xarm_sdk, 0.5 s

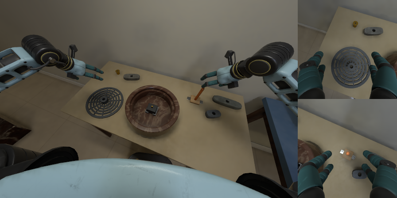R 501 -258 205, 47 10 -88, 21 -98 0, 72, tips 19 -44 131, 19 44 131, -19 44 131, -19 -44 131. L 477 371 200, 48 3 -87, 7 -100 0, 112, tips 19 64 131, 19 -65 131, -19 -65 131, -19 65 131. Base. Head 7 56. Camera 123 9 563, 55 7 -83, 12 -99 0
right.set_servo_cartesian([500.7, -257.9, 205.2, 180.0, -28.4, 12.0])
right.set_gripper_position(551)
right.move_thumb(18.7, -44.1, 131.1)
right.move_index(18.6, 44.5, 131.0)
right.move_middle(-18.6, 44.4, 130.8)
right.move_ring(-18.6, -44.0, 130.7)
left.set_servo_cartesian([476.7, 370.7, 200.0, 179.8, -29.0, 4.4])
left.set_gripper_position(850)
left.move_thumb(18.6, 64.4, 131.3)
left.move_index(18.6, -64.8, 131.2)
left.move_middle(-18.6, -64.8, 131.2)
left.move_ring(-18.6, 64.7, 131.2)
base.move(0.0, 0.0, 0.0)
head.move(7.0, 56.1)

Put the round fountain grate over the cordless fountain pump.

right.set_servo_cartesian([509.0, -268.5, 179.5, 179.9, -16.8, 43.0])
right.set_gripper_position(233)
right.move_thumb(18.7, -23.1, 130.2)
right.move_index(18.6, 19.5, 129.1)
right.move_middle(-18.6, 18.7, 128.9)
right.move_ring(-18.6, -18.2, 128.8)
left.set_servo_cartesian([458.8, 352.8, 116.4, 179.9, -28.9, 13.0])
left.set_gripper_position(528)
left.move_thumb(18.6, 41.3, 131.3)
left.move_index(18.6, -42.4, 131.4)
left.move_middle(-18.6, -42.4, 131.4)
left.move_ring(-18.6, 42.4, 131.4)
base.move(0.0, 0.1, 0.0)
head.move(7.1, 56.0)
